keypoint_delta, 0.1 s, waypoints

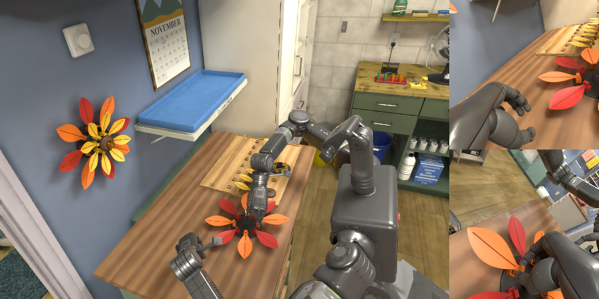R 79 870 767, -13 99 -1, -11 -2 -99, 0, tips 16 37 124, 16 58 125, 7 45 62, -10 42 56, -22 42 51. L -138 857 620, 23 93 30, 45 17 -88, 26, tips 15 -26 124, 24 -68 126, 6 -67 125, -10 -40 66, -21 -39 60. Base. Camera 920, -4 57 82, 100 6 0

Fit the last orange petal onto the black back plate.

R500505500t501513496i502488496m500500500r500500500l501498501 L500500500502501496498500504t500500500i500500500m500500500r500500500l500500500 B500500500
